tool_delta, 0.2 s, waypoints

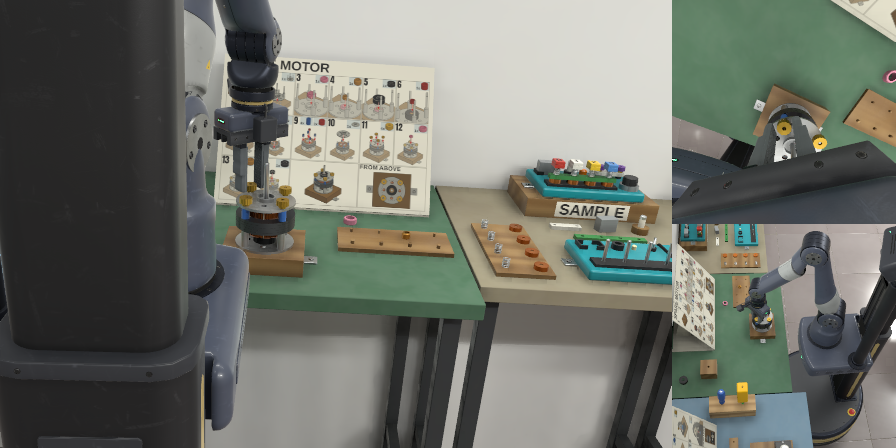R -112 369 1038, 0 100 0, 74 0 68, 26. Base. Camera 491, 3 38 92, 100 -7 0

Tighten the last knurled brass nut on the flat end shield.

R500500500500500448500 B500500500
